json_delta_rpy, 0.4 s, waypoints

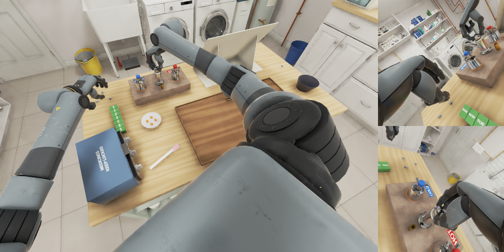R 729 -358 147, 0 1 -100, 95 31 1, 21, tips 17 28 123, 25 66 124, 6 65 123, -14 43 57. L 744 -79 148, 33 -33 -89, -62 63 -47, 32, tips 17 -23 124, 26 -71 125, 6 -71 124, -15 -71 121. Base. Head -40 57. Camera 104 -46 634, 42 -36 -83, -65 -76 0

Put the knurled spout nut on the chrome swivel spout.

{"right": {"position": {"x": 0.5, "y": 0.6, "z": -3.6}, "rotation": {"roll": 0.0, "pitch": -0.1, "yaw": 0.0}, "grip": 0.07, "thumb": {"thumb_x": 1.7, "thumb_y": 19.1, "thumb_z": -5.5}, "index": {"index_x": -1.0, "index_y": -9.7, "index_z": -2.9}, "middle": {"middle_x": 0.0, "middle_y": -8.5, "middle_z": -3.5}, "ring": {"ring_x": 0.2, "ring_y": -0.9, "ring_z": -0.1}}, "left": {"position": {"x": 0.2, "y": -0.1, "z": 0.3}, "rotation": {"roll": 0.0, "pitch": -0.1, "yaw": 0.2}, "thumb": {"thumb_x": 0.1, "thumb_y": 0.3, "thumb_z": 0.0}, "index": {"index_x": -0.2, "index_y": -0.1, "index_z": 0.0}, "middle": {"middle_x": 0.0, "middle_y": 0.0, "middle_z": 0.2}, "ring": {"ring_x": 0.0, "ring_y": -0.2, "ring_z": 0.0}}, "base": {"forward": 0.1, "left": -0.1, "turn_left": 0.0}, "head": {"pan": 0.3, "tilt": -0.3}}
